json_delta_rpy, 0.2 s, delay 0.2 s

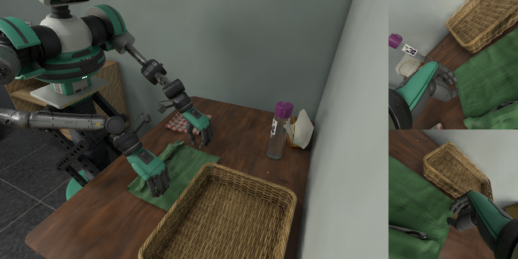R 611 -250 58, 0 0 -100, 100 -6 0, 16, tips 15 32 124, 21 62 125, 4 62 125, -13 63 122, -27 65 109. L 630 -7 59, 1 0 -100, -100 6 -1, 16, tips 15 -31 124, 21 -63 125, 4 -62 126, -13 -62 122, -28 -65 109. Base. Camera 944 -634 589, -39 74 -55, 89 46 -2

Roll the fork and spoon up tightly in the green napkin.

{"right": {"position": {"x": -30.5, "y": -0.2, "z": -3.5}, "grip": 0.17}, "left": {"position": {"x": -31.4, "y": 3.0, "z": -3.3}, "rotation": {"roll": 0.0, "pitch": 0.1, "yaw": 0.0}}}
